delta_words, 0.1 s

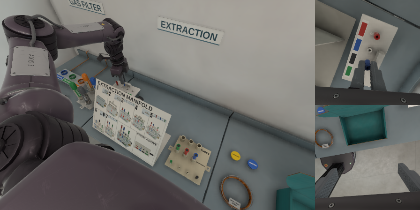R 567 248 -120, 0 100 0, 81 0 -59, 110. L -196 539 591, 1 100 0, 20 0 98, 10. Base. Head 36 52. Camera 726, 0 79 61, 100 0 0

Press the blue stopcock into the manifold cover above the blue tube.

R right 0 tipaway 0 L left 16 down 2 away 7 tipaway 0 close 10 B500500500 E500500
